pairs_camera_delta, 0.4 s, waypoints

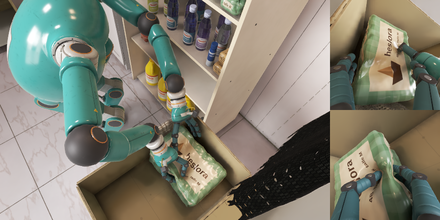R 58 261 864, 49 77 41, -87 44 21, 23, tips 0 -15 141, 12 20 147, -12 30 147. L 86 123 876, 21 95 23, -68 31 -66, 124, tips 0 67 148, 12 -74 147, -12 -74 147. Camera 1083, 2 -50 -86

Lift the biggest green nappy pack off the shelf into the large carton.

R: position x=-2 y=+0 z=-2 rotation rx=-1.6 ry=-0.5 rz=+2.1 grip=+60 thumb thumb_x=+0 thumb_y=-48 thumb_z=+9 index index_x=+0 index_y=+41 index_z=+4 middle middle_x=+0 middle_y=+27 middle_z=+3 | L: position x=-7 y=-3 z=-8 rotation rx=-0.7 ry=-0.2 rz=+0.7 grip=-2 thumb thumb_x=+0 thumb_y=+3 thumb_z=-3 index index_x=+0 index_y=+5 index_z=+0 middle middle_x=+0 middle_y=+5 middle_z=+0
